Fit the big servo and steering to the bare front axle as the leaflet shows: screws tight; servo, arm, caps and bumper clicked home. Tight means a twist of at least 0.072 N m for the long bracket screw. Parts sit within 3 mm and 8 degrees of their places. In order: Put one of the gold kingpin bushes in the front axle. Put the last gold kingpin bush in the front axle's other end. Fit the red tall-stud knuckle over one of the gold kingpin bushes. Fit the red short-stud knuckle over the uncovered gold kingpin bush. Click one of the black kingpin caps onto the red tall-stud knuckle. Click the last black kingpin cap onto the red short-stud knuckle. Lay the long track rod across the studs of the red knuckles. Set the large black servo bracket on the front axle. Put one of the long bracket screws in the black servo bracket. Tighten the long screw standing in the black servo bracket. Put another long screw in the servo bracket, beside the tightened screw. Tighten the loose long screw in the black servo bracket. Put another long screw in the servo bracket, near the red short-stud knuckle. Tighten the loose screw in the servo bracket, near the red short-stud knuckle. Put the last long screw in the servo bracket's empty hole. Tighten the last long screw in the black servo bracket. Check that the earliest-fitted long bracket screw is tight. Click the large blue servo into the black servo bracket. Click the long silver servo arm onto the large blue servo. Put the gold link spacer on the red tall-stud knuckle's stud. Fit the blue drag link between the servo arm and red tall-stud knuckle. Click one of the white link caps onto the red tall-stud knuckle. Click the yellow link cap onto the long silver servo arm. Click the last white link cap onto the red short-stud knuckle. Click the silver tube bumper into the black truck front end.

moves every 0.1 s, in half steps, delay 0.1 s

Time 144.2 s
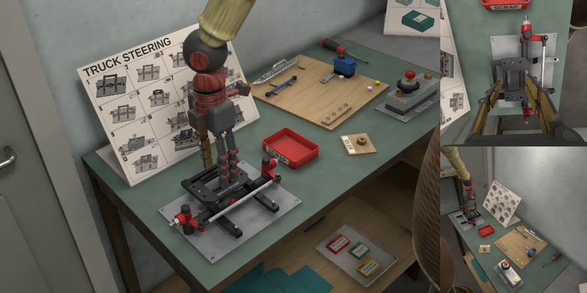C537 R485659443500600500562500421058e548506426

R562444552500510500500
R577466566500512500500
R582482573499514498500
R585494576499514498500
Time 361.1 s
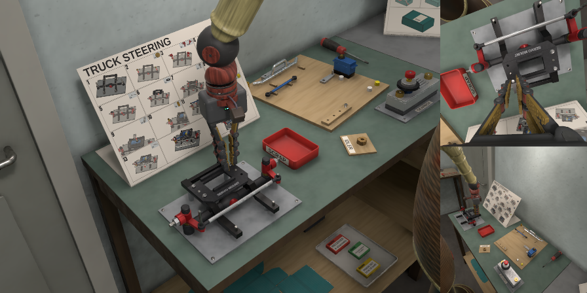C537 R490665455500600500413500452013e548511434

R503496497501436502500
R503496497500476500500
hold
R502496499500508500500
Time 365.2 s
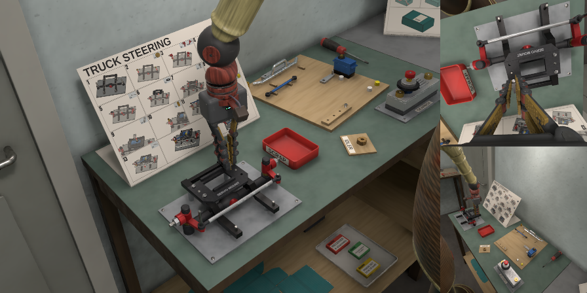C537 R491665456500600500408500461008e548510434

R502496499500518500500
R499496498500460500500
R499498496500416500500
R499498496500396500500
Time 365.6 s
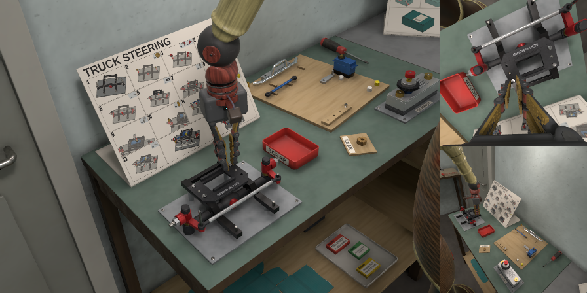C537 R491665456500600500408500460013e548510434

R501496496500400500495
R503496497500436500500
hold
hold
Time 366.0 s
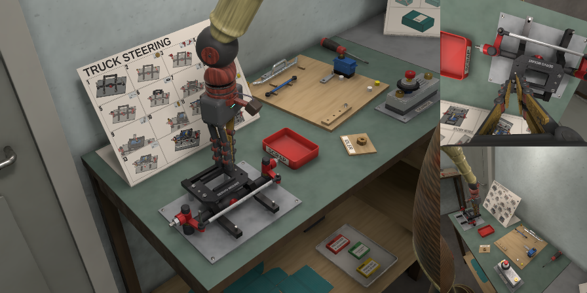C537 R490665455500600500445500417013e548510434

R502496499500508500500
R503496501500544500500
R505496503501582502500
R507496502501602502500
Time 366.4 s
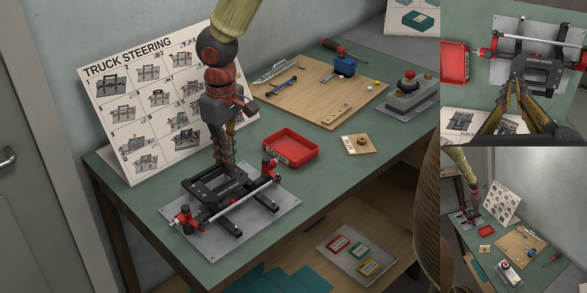C537 R490665455501600500428501430008e548511434

R507496502500600500505
R504496501500564500500
R502496499500518500500
R499496498500460500500
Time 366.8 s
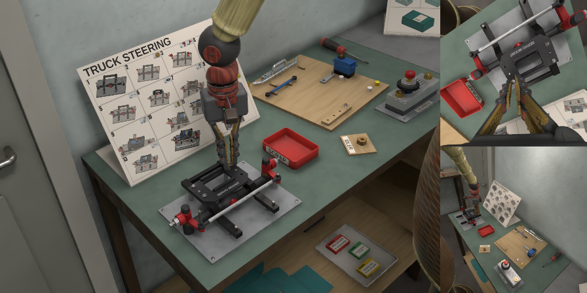C537 R491665456500600500402500479009e548510434

R499498498500416500500
R499498496501396502500
R501496496500400500494
R503496495500436500500
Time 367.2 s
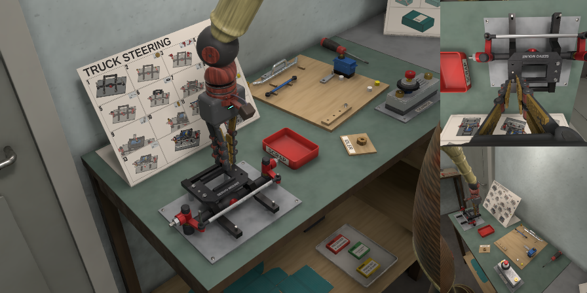C537 R490665455500600500430500429013e548510434

hold
hold
R504496501500508500500
R504496501500544500500
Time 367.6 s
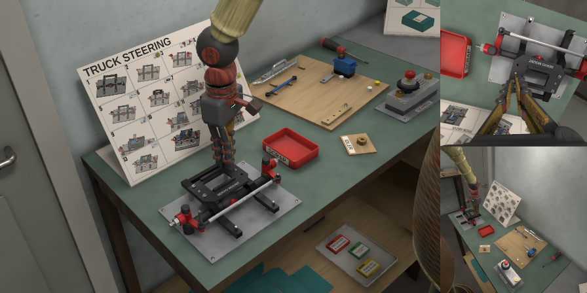C537 R490665455500600500444500417008e548510434

R505496503500582500500
R507496502500602500500
R507496502500600500505
R504496501500564500500
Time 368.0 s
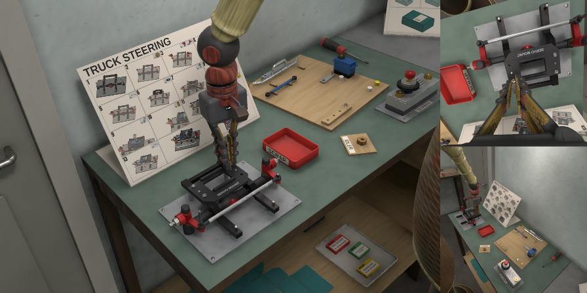C537 R491665456500600500405500469008e548510434

R502496499501518502500
R499496498501460502500
R497496497500416500500
R497498497500396500500
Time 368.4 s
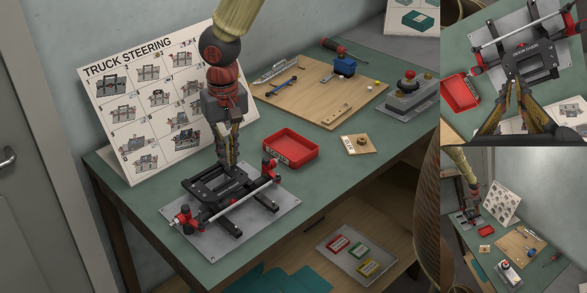C537 R491665456500600500408500460012e548510434

R499498496500400500495
R503496497500436500500
hold
hold
